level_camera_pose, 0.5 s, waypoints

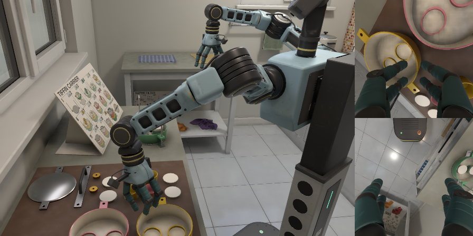R 159 334 1274, 0 100 0, -79 0 -61, 112, tips 19 -66 131, 19 66 131, -19 66 131, -19 -66 131. L -76 559 589, 20 97 -16, -77 26 59, 23, tips 19 20 131, 19 -19 131, -19 -20 131, -19 20 131. Base. Camera 636, 1 44 90, 100 -2 0
R540584569500600500421500439112t500500500i500500500m500500500r500500500 L481640397520597484423526559023t500500500i500500500m500500500r500500500 B500500500

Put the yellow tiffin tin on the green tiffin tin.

L481649397520597484424526559023
